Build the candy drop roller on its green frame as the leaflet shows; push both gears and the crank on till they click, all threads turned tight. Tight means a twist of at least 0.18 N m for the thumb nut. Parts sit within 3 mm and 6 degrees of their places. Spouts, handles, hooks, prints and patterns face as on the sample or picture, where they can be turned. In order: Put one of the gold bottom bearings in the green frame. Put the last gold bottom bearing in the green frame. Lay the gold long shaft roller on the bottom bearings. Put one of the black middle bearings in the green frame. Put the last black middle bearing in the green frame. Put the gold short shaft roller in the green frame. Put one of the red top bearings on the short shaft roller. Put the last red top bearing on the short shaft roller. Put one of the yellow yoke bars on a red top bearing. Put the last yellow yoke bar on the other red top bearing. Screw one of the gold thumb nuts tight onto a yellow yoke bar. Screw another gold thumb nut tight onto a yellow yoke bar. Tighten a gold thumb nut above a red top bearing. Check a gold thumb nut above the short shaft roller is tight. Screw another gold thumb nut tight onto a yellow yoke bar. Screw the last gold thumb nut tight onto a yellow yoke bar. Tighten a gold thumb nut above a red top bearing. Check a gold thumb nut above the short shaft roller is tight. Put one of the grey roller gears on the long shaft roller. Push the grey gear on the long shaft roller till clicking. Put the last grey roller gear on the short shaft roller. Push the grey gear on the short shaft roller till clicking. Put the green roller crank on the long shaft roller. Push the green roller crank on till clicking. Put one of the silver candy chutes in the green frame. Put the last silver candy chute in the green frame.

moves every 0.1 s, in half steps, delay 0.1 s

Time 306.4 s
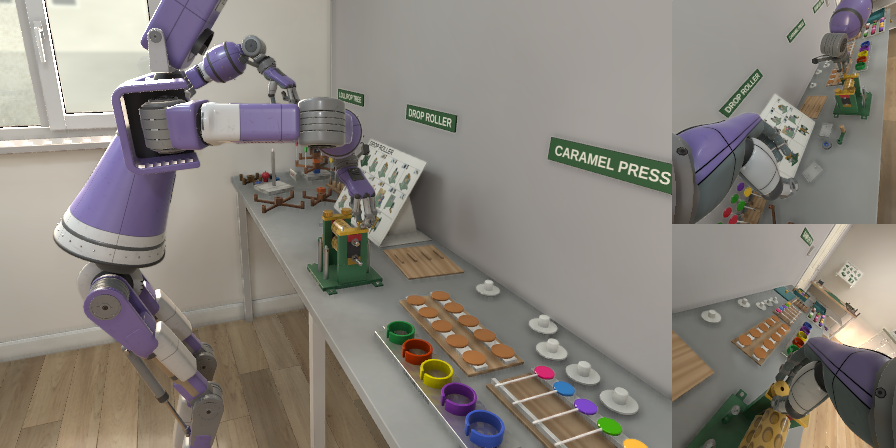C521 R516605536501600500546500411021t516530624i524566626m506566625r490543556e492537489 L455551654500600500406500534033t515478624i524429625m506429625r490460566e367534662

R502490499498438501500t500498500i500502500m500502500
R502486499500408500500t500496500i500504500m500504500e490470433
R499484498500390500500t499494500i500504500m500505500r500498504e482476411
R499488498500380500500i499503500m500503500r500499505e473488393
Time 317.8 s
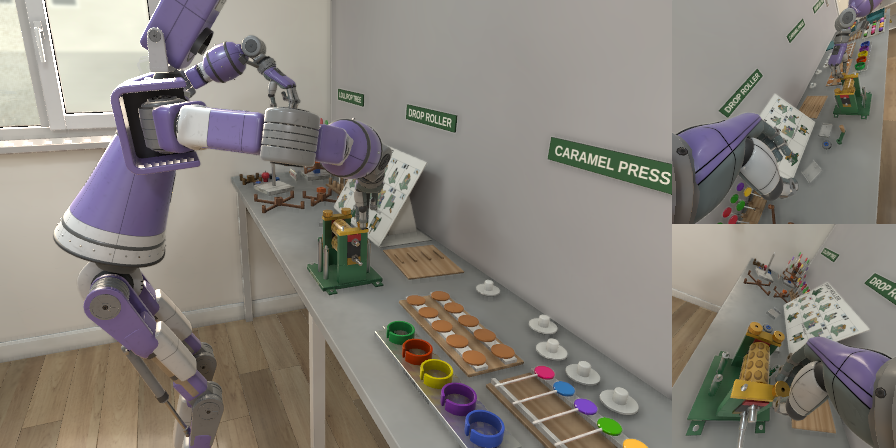C521 R516606536500600499513501599018t514530624i525563625m507564625r490541558e479537452 L455551654500600500406500534033t515478624i524429625m506429625r490460566e367534662

R497500499500570500500e491500486
R498500501500574500500
R500500500500584500500t504516495m499490496r500501499e504534505
R500500500500598500500
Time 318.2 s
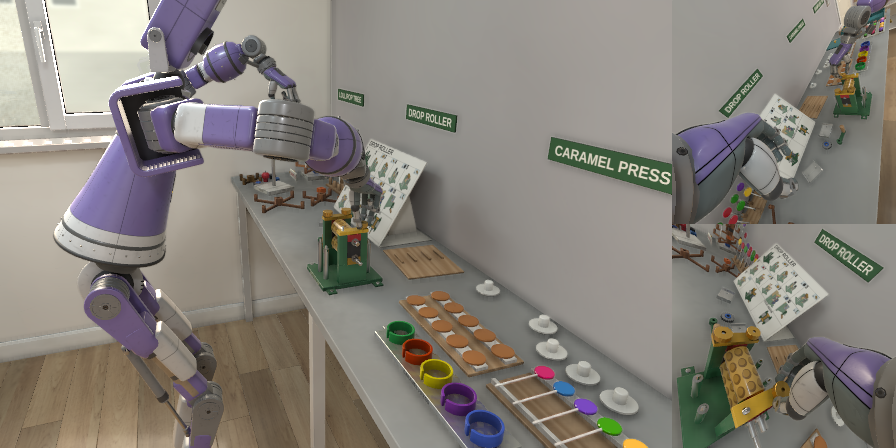C521 R516606536500600499559500580018t514530624i524563625m507564626r490542557e477535449 L455551654500600500406500534033t515478624i524429625m506429625r490460566e367534662

R500500500500610500500
R500500500499618498500e543516576
R500500500499620498500
R500500500497622499500e546504607
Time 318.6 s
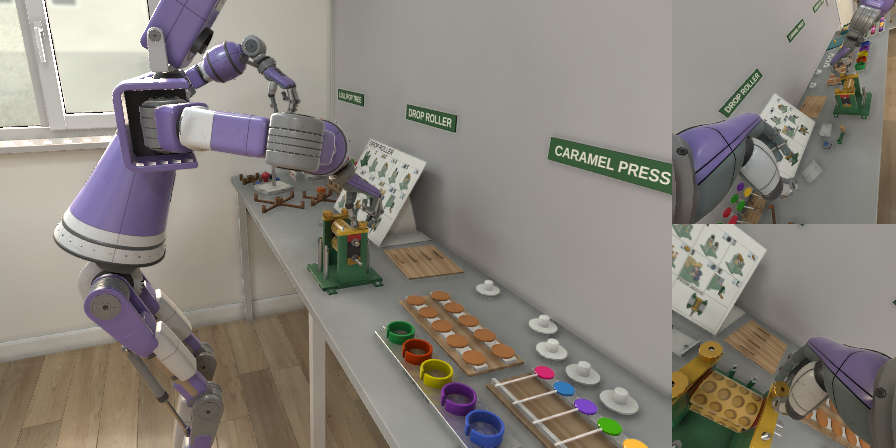C521 R516606536500600501598500519018t515530624i524563625m506564625r490543556e482541457 L455551654500600500406500534033t515478624i524429625m506429625r490460566e367534662

R500500500498622501500e538504612
R500500500498622501500e530496608
R500500500498612501500e521478601
R500500500496598501500t503518495m500493497e512458589
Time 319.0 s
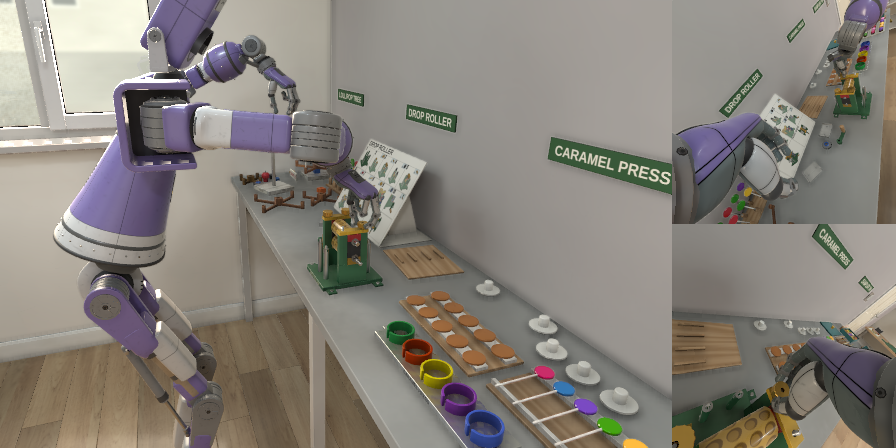C521 R516606536500600501580501440018t516529624i524563625m506563625r490543556e490541478 L455551654500600500406500534033t515478624i524429625m506429625r490460566e367534662

R500498500496564501500e505466558
hold
R500500500498508501500
hold
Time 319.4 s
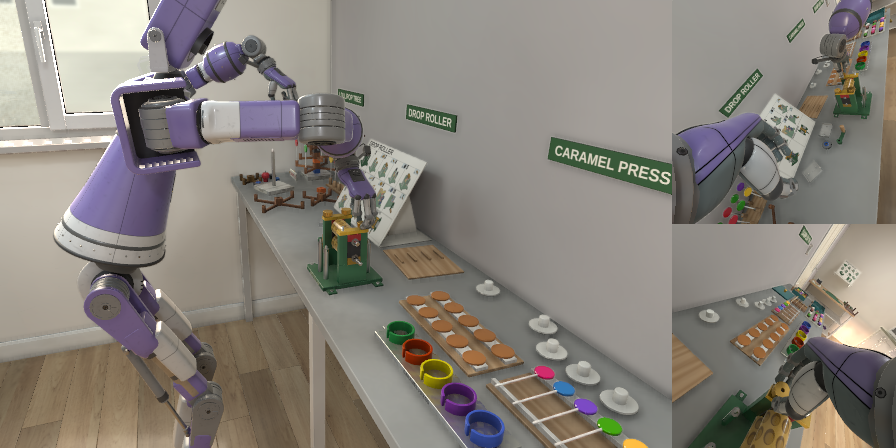C521 R516606536500600500543500410018t515529624i524563625m506563625r490543556e492536490 L455551654500600500406500534033t515478624i524429625m506429625r490460566e367534662

R500500500500500500500
hold
Rt502515495i498492497m500494497
R500500500500498500500t501506498i499497499m500497499
R500500500500494500500t500499500i500501500m500501500
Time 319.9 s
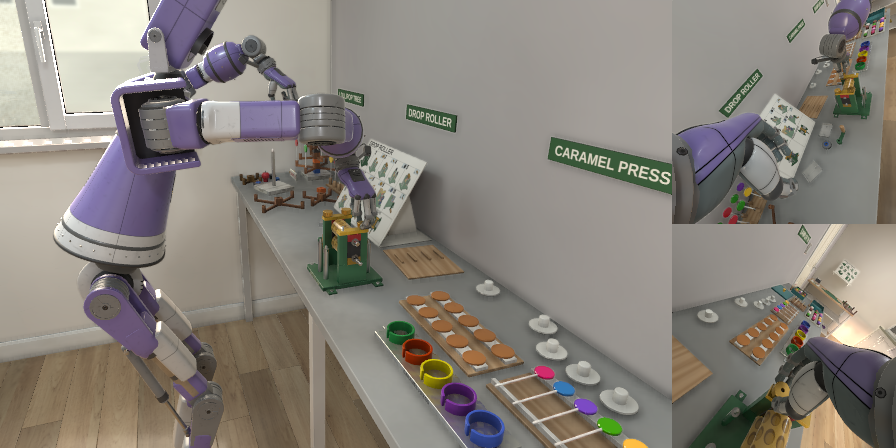C521 R516606536501600500543500410018t515529624i524563625m506563625r490543556e492536490 L455551654500600500406500534033t515478624i524429625m506429625r490460566e367534662

R500498500500492500500t500499500m500501500
R500498500500492500500t500499500i500502500m500502500
R500496500500472500500t500498500i500502500m500502500
R500492500498444501500t500496500i500505500m500504500e496478465
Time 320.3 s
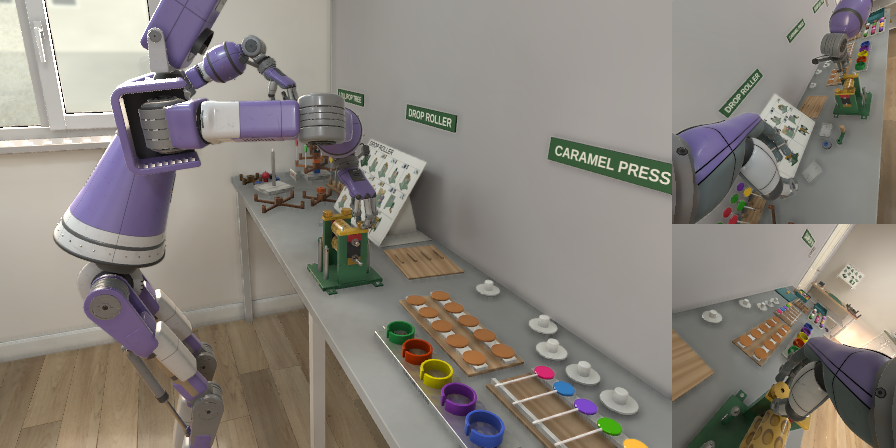C521 R516606536501600500547500412023t515527624i524565625m506565625r490543556e492535489 L455551654500600500406500534033t515478624i524429625m506429625r490460566e367534662

R499486498498412501500t500495500i500506500m500505500r500498505e490468440
R499482498500390500500r500499505e482466417
R497488499500378500500r500499505e473478395
R497494499500378500500m500501500r500499505e465490389
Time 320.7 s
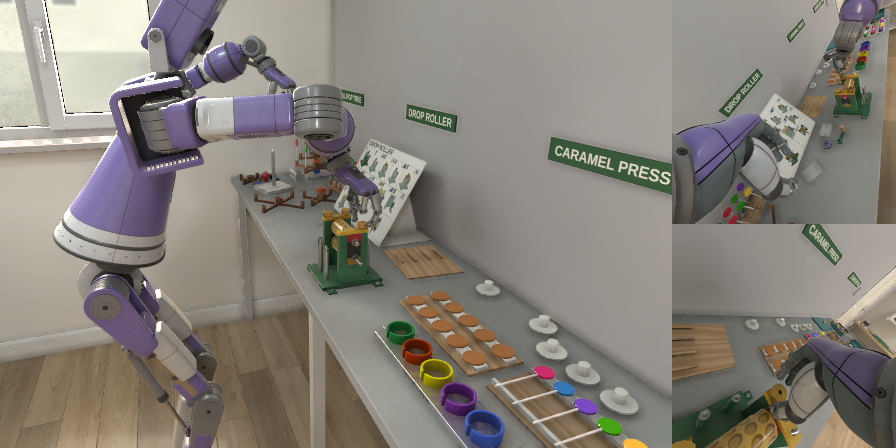C521 R517604536500600499586499450033t515523624i524571625m506570625r490541560e490530478 L455551654500600500406500534033t515478624i524429625m506429625r490460566e367534662

R499500498501376502500r500499505
R501498497501378502500e453496404
R501500497500392500500
R500500500502404499500e471482457
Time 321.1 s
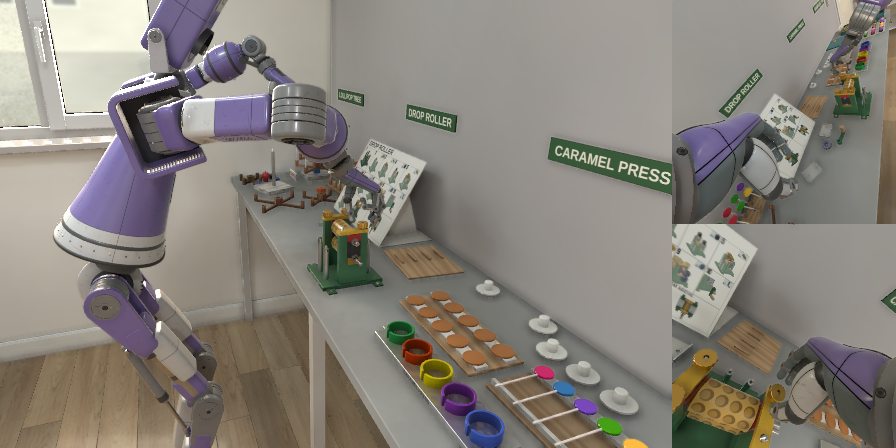C521 R516603536500600499594501533034t515522624i524571625m506571625r490540565e482529457 L455551654500600500406500534033t515478624i524429625m506429625r490460566e367534662

R500502500501416502500
R504498500501426502500
R506498498500434500500e499502498
R504498499502438499500e502532495
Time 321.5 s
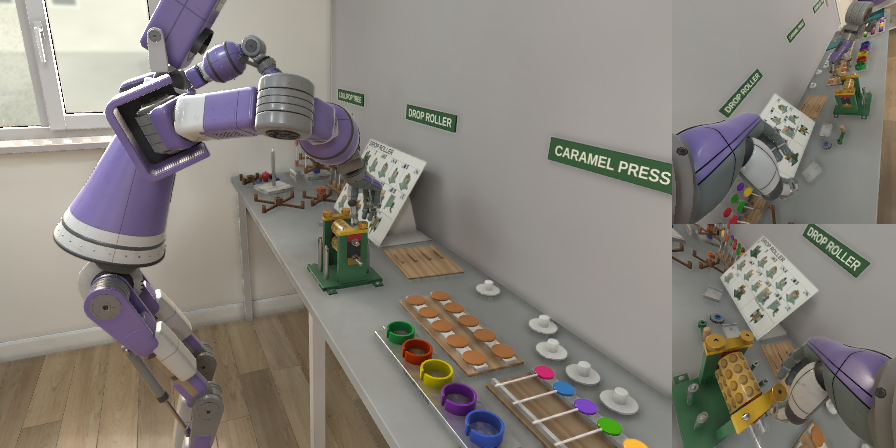C521 R516603536500600499558501582034t515522624i524571625m506571625r490540566e478525452 L455551654500600500406500534033t515478624i524429625m506429625r490460566e367534662

R502500499500436500500e503554490
R503498501500430500500e510566503
R500504500500420500500
R500504500500402500500
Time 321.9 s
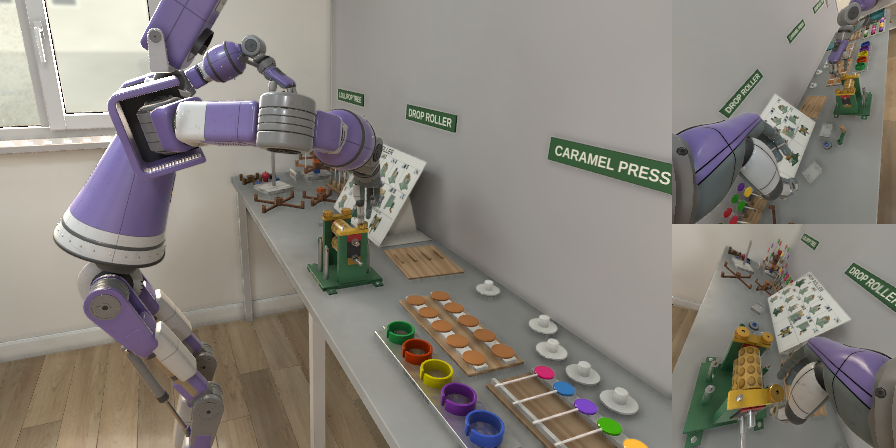C521 R517602536501600499517501599034t515522624i524571625m506571625r490540566e479534451 L455551654500600500406500534033t515478624i524429625m506429625r490460566e367534662

R501496502500388500500
R499500503500376500500
R499502503500376500500
R501510502498376501500e537512621
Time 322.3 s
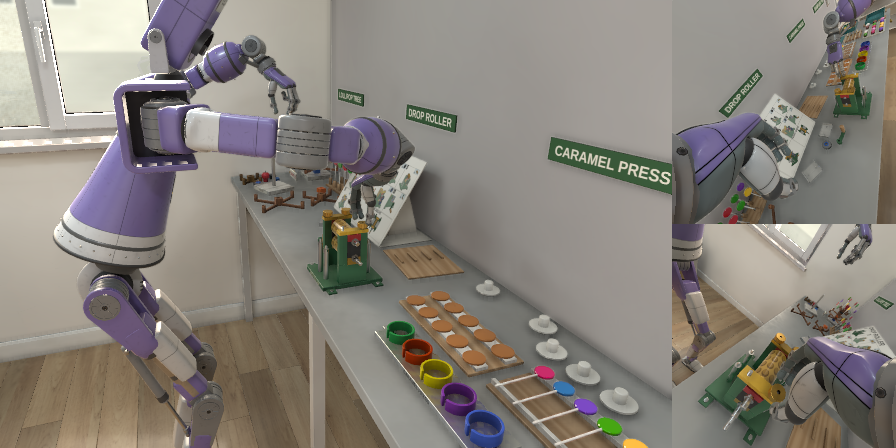C521 R517603536501600500445500583034t515522624i524571625m506571625r490540566e486542463 L455551654500600500406500534033t515478624i524429625m506429625r490460566e367534662

R500514500496378500500e527498622
R500516500497386499500e518496611
R500512500497410499500e509498582
R500510500496446500500
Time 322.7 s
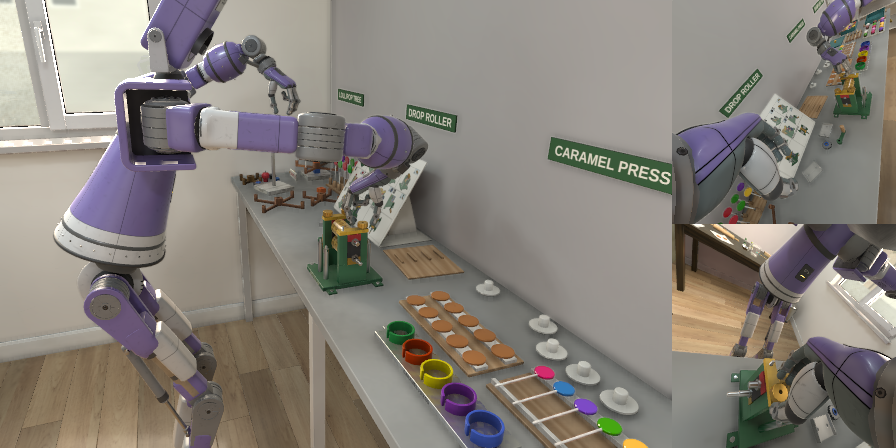C521 R517605536500600501401500515034t515522624i524571625m506571625r490540566e491543486 L455551654500600500406500534033t515478624i524429625m506429625r490460566e367534662

R502502499497478497500
hold
hold
hold
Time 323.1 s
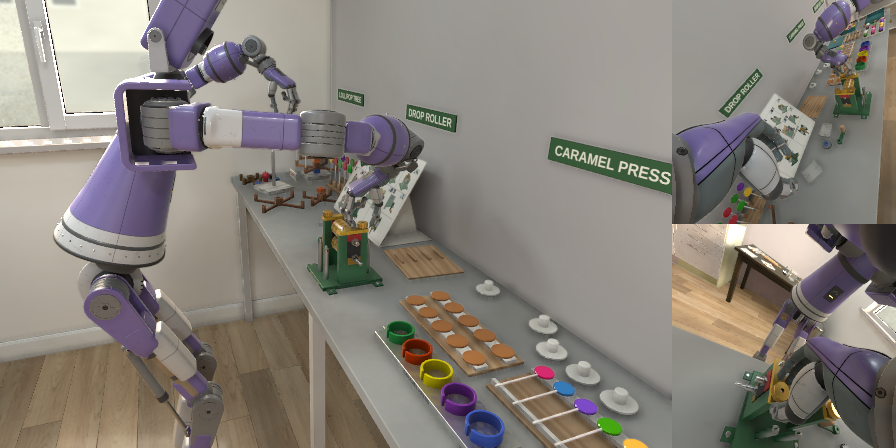C521 R516606536500600500400500490034t515522624i524571625m506571625r490540566e492543492 L455551654500600500406500534033t515478624i524429625m506429625r490460566e367534662

Rm500499500
R500500500500504500500t500506500i500495500m500495500
R500502500500506500500t500510500
R500502500498508501500t500504500i499495500m500495500
R500500500498512501500t500504500i499495500m500495500
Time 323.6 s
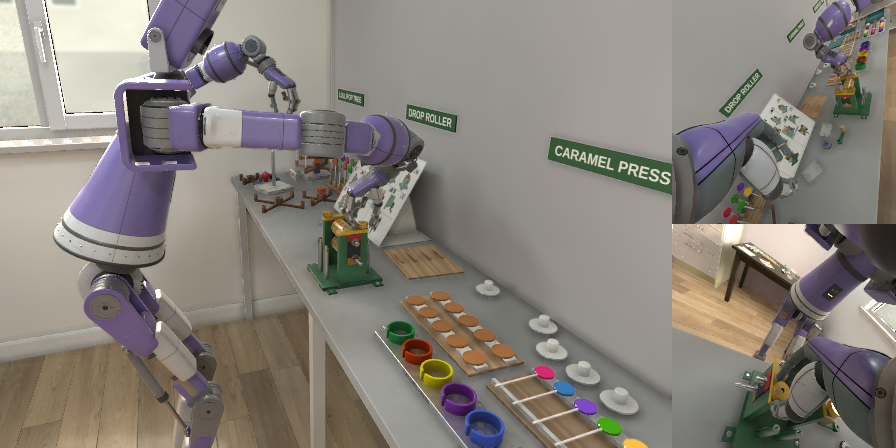C521 R517606536501600500400501493025t515527624i524568625m506567625r490540566e492543491 L455551654500600500406500534033t515478624i524429625m506429625r490460566e367534662

R498500501500534500500t500502500i500499500m500499500
R499500498502560499500t501509498i500497499m500497498r500500498
R499502498502590499500t502516495i499494498m500494497r500500497e491500420
R499502498500608500500t503518494i499493498m500493497r500500497
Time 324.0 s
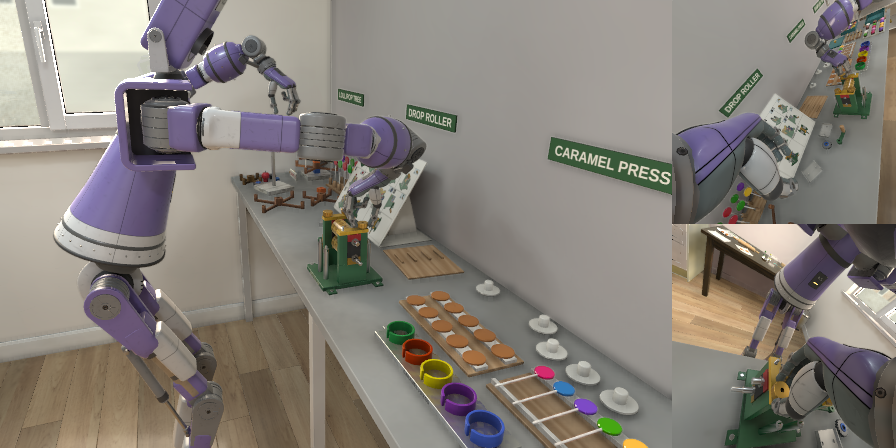C521 R517606536501600499401501516021t514528624i524565625m506565625r490540565e491544486 L455551654500600500406500534033t515478624i524429625m506429625r490460566e367534662

R499500498500616500500t503518494i499491497m500492497r500500497e471492387
R497500499502620499500t503517495r500500497
R497500499502620499500r500500497e459482396
R497500499504620499500t504517495i498492498r500501497
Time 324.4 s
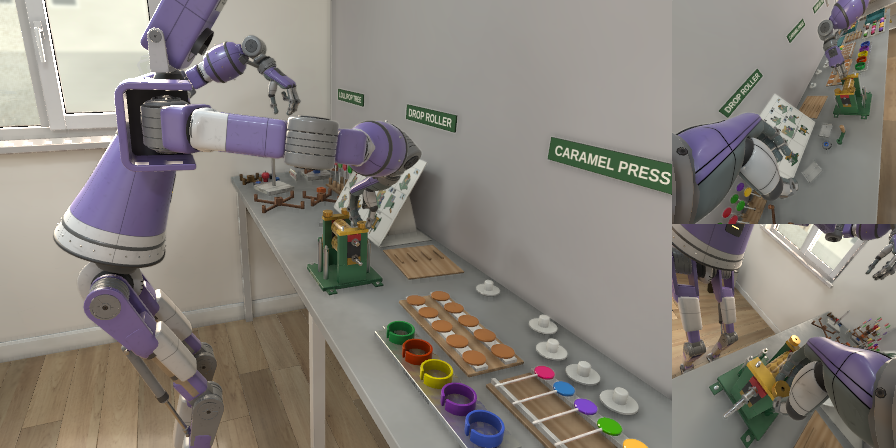C521 R517606536501600498441502581018t514530624i524564625m506564624r490541561e486543466 L455551654500600500406500534033t515478624i524429625m506429625r490460566e367534662

R497500499504604499500e465468436
R497500499502592499500r500501497
R497500499502580499500
R498500501502574499500
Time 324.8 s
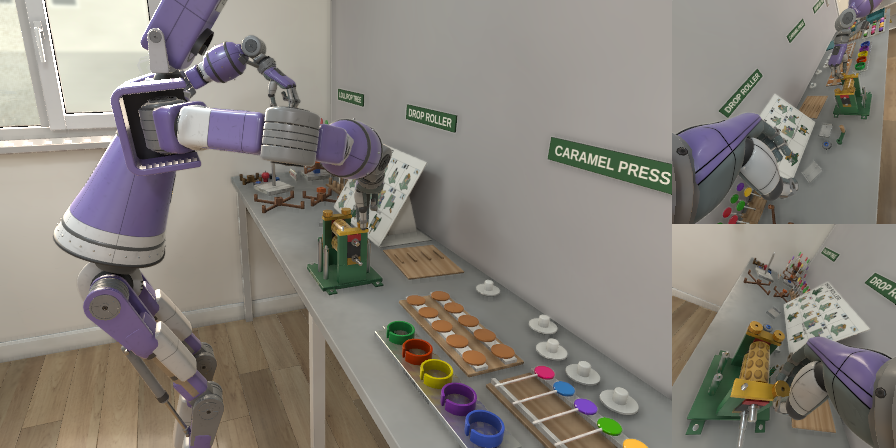C521 R517606536500600499513501599018t514530624i524564625m506564625r490542558e479537452 L455551654500600500406500534033t515478624i524429625m506429625r490460566e367534662

R496500501502570499500r500501499
R496500501500570500500
R498502501500578500500
R498502501500588500500
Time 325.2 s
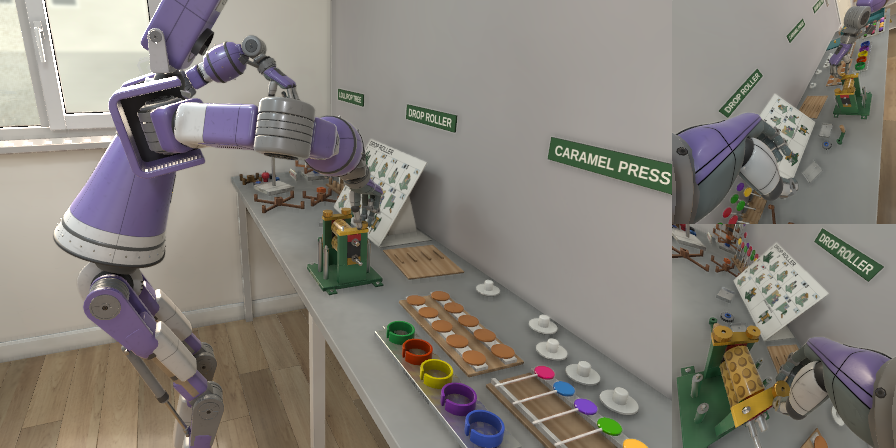C521 R516606536500600499559501581018t514531624i524565625m506564625r490543556e478534450 L455551654500600500406500534033t515478624i524429625m506429625r490460566e367534662

R499500503499600498500
R499500503499610498500
R501500502499620498500e546512594
R501502502499622498500
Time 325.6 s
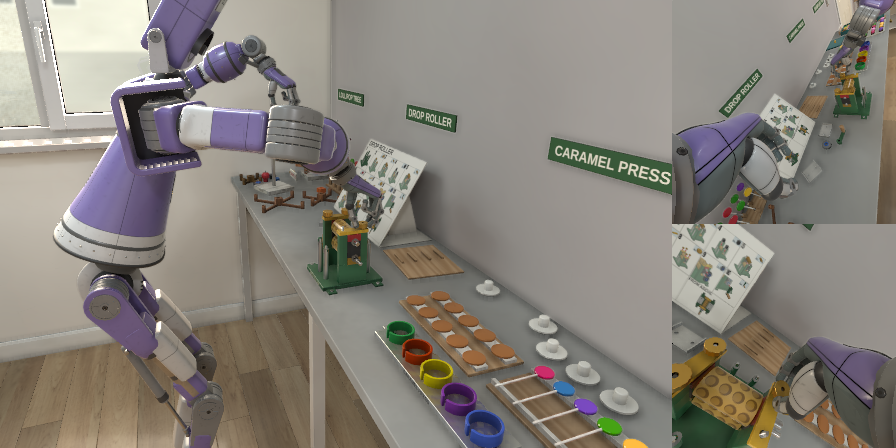C521 R516606536499600500597501526018t514531624i524565625m506564625r490543556e482538457 L455551654500600500406500534033t515478624i524429625m506429625r490460566e367534662

R501500502497624499500e540514611
R501502502497622499500t504517494i498491497
R501502502497616499500e522498603
R500502500497602499500e513468591
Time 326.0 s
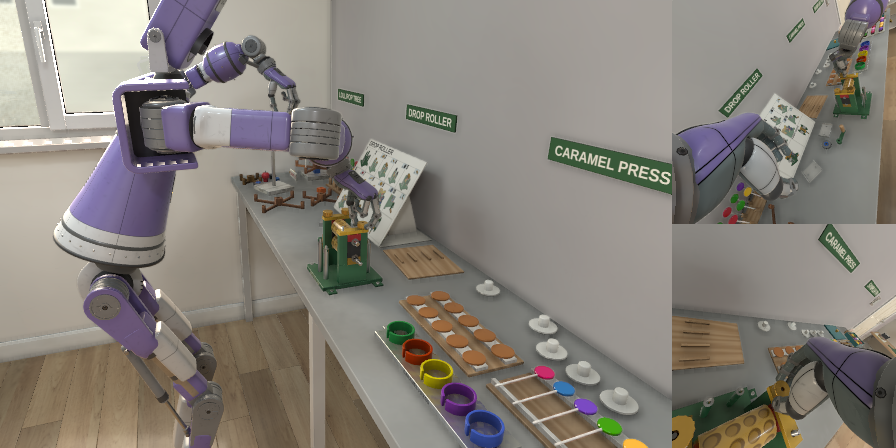C521 R516607536500600501583501444019t515530624i524564625m506564625r490543556e490541477 L455551654500600500406500534033t515478624i524429625m506429625r490460566e367534662

R500500500497574499500e506460568
R500500500498538501500
hold
R502500499
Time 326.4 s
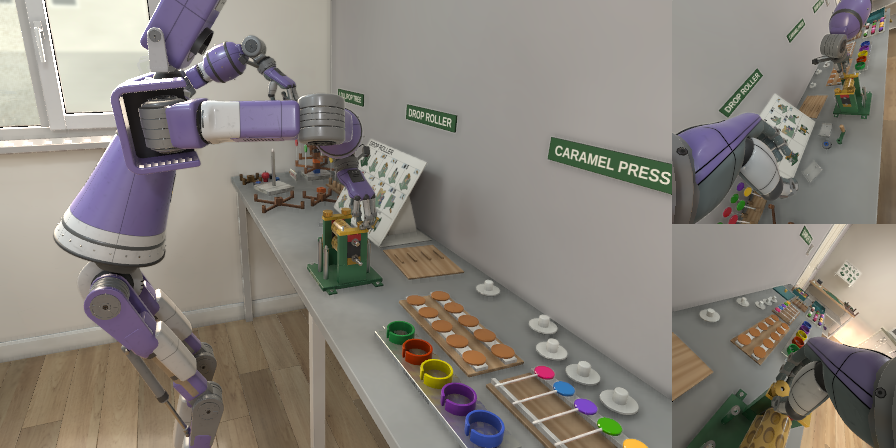C521 R516607536500600500543500410018t516530624i523565625m506563624r490543556e492536490 L455551654500600500406500534033t515478624i524429625m506429625r490460566e367534662

hold
Rt501509498i499495499m500497499
R502500499500496500500t500501500i501500500m500499500
R502500499500494500500t500499500i500501500m500501500
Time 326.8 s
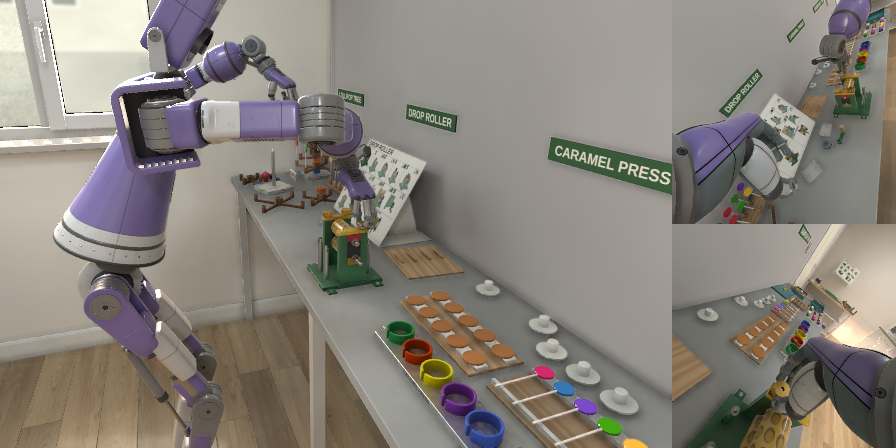C521 R516606536500600500543500410019t516530624i523565625m506564625r490543556e492536490 L455551654500600500406500534033t515478624i524429625m506429625r490460566e367534662

R500500500500492500500t500499500i500502500m500502500
R500498500500478500500t500499500i499502500m500503500
R500494500500452500500t500498500i500503500m500503500
R500488500500422500500t500495500i500504500m500505500r500499504e493470452
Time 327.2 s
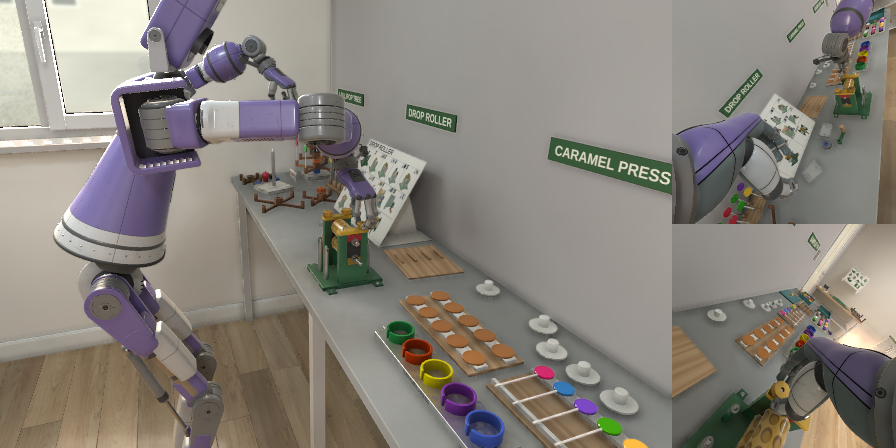C521 R516606536500600500554500416024t516527624i523567625m506566625r490543556e492535489 L455551654500600500406500534033t515478624i524429625m506429625r490460566e367534662

R499482498500396500500r500498506e485462426
R499486498500382500500r500498507e477472404
R499492498500376500500t499499500r500499505e467486390
R499498498500376500500r500500504e459494391
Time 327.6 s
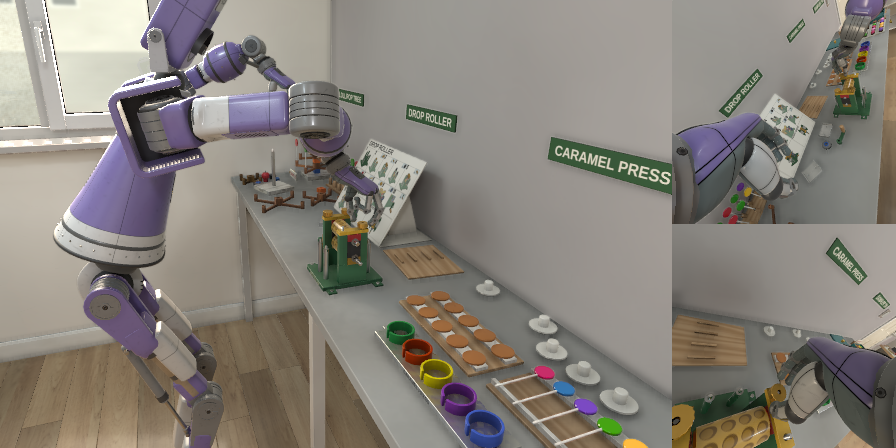C521 R516604536500600499597500474032t516523624i523571625m506571625r490540563e489529475 L455551654500600500406500534033t515478624i524429625m506429625r490460566e367534662

R499500498501378502500
R499500498501386502500
R502500499503398501500e468490448
R502500499503412501500 Le503504501
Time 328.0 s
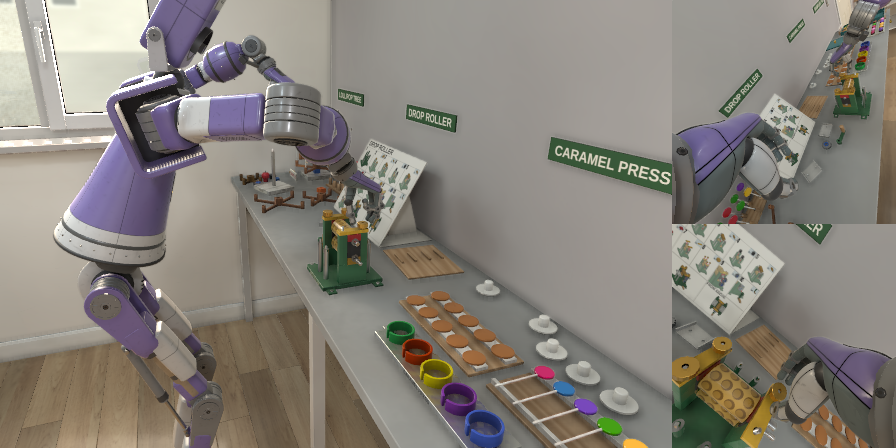C521 R516604536500600498585501553033t515523624i523571625m506571625r490541565e480529455 L455551654500600500406500534033t515478624i524429625m506429625r490460566e367534662

R504500499503424501500e492472496
R504502499500434500500e498486501
R507492502501438497500e501514497
R503500501500436500500e504552492
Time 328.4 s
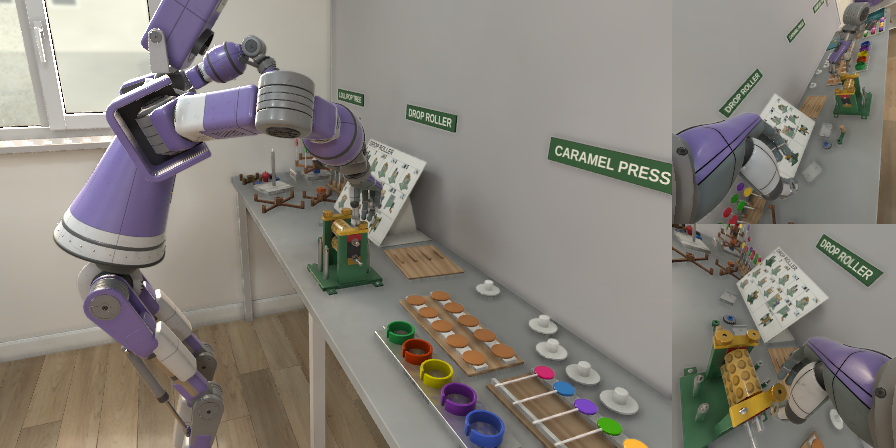C521 R516603536500600499547501588033t515523624i523571625m506571625r490541566e478525452 L455551654500600500406500534033t515478624i524429625m506429625r490460566e367534662

R499504498501432502500e507568497
R500496500500426500500e509564507
R497506499498410501500
R501498502500396500500
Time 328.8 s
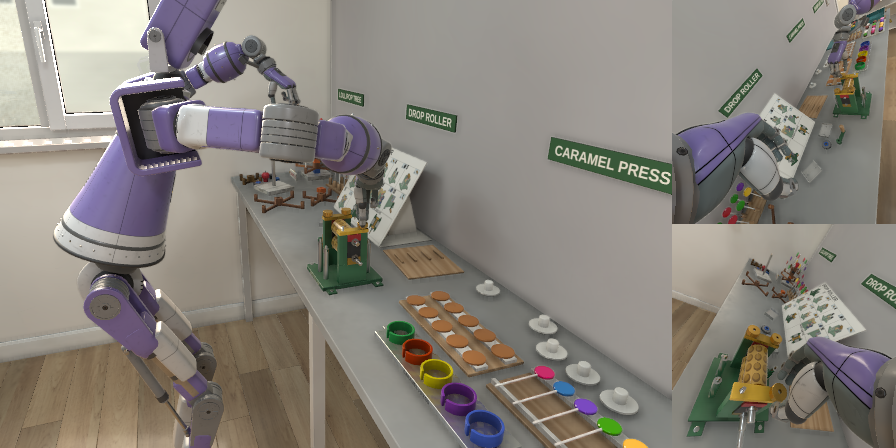C521 R516603535500600499499501600033t515523624i523571625m506571625r490541566e479536452 L455551654500600500406500534033t515478624i524429625m506429625r490460566e367534662

R501502502501384502500
R501500502500378500500
R501506502500374500500e540510618
R501512502500378500500e533498622
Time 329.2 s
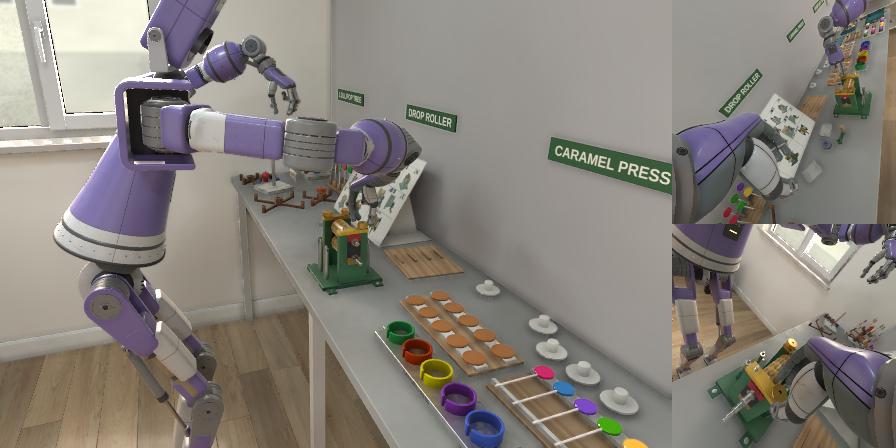C521 R516603536500600500427500568033t515523624i523571625m506571625r490541566e487543467 L455551654500600500406500534033t515478624i524429625m506429625r490460566e367534662

R501514502497384499500e522496616
R503514501497394499500e511498598
R502510499497430499500
R501506497497468499500
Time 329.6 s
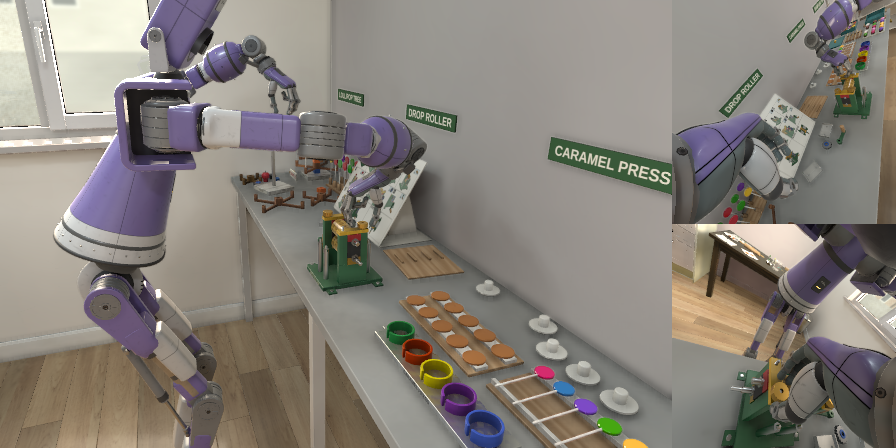C521 R516606536499600501400499498033t515523624i523571625m506571625r490541566e492543489 L455551654500600500406500534033t515478624i524429625m506429625r490460566e367534662

hold
hold
R501500502499502496500t500501500
R501498502499504496500t500506500i500494500m500494500
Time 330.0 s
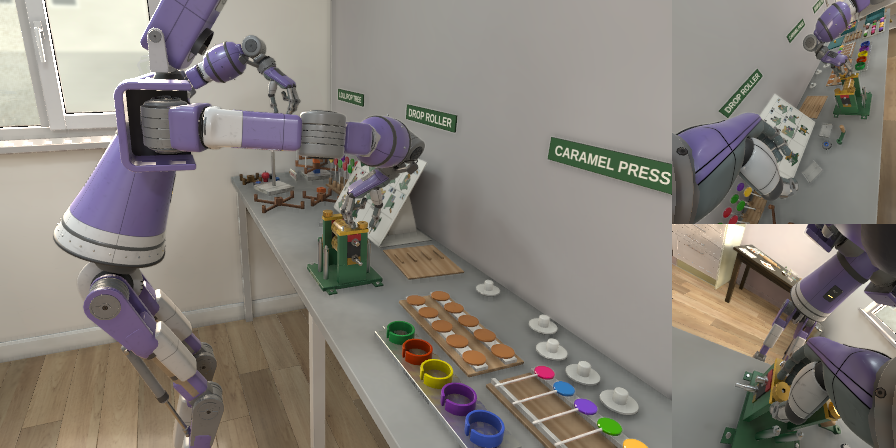C521 R516607536500600500400500491033t515523624i523571625m506571625r490541566e492544492 L455551654500600500406500534033t515478624i524429625m506429625r490460566e367534662

R500498500499506498500t500508500i500492500m500492500
R502500499500512500500t501508498i500496499m500497499
R500500500500536500500t502519494i499492497m499493497r500500497
R500500500500564500500t503529489i498488496m499488495
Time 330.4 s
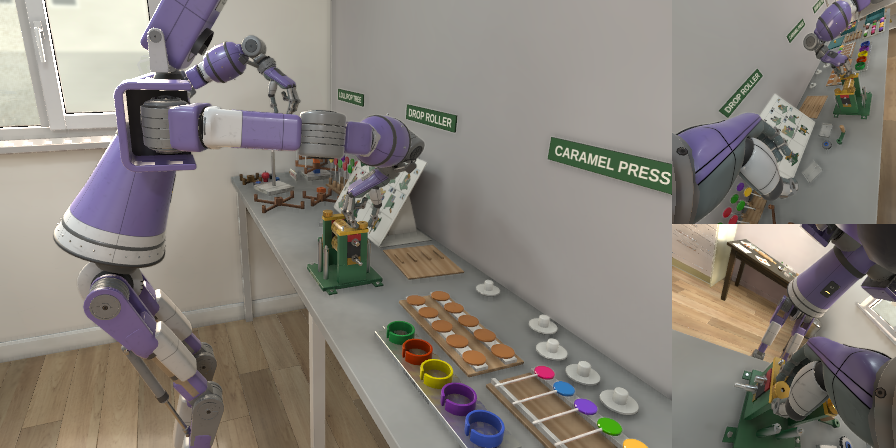C521 R517606536501600499400501498021t515529624i524565625m506566624r490541565e492543491 L455551654500600500406500534033t515478624i524429625m506429625r490460566e367534662

R499500498502592499500t503529488i498486495m499487495r500500497e490498416
R497500499502610499500t504529488i498485495r500500497
R497500499502620499500t504529488m500488495e469490383
R498498501502618499500r500500497
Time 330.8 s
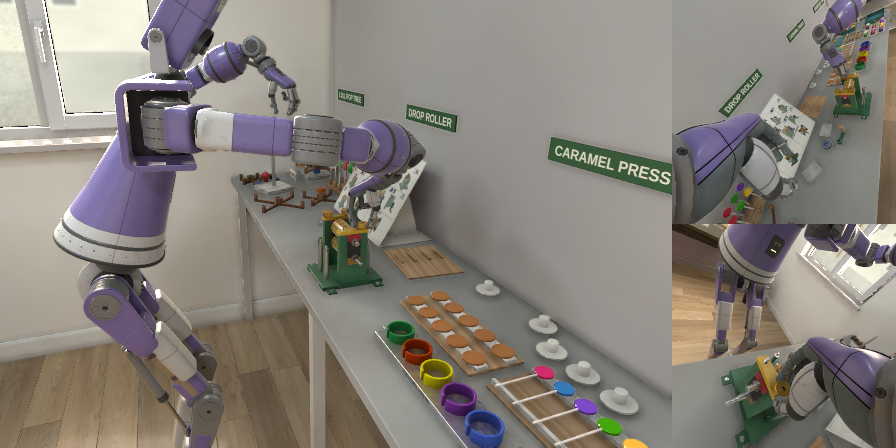C521 R517607536501600499420502561017t514531623i524564624m505563624r490541561e490543476 L455551654500600500406500534033t515478624i524429625m506429625r490460566e367534662

R498498501504610499500r500501497
R498500501504598499500e465482423
R498498501502584499500
R498498501502572499500t505530488r500501498
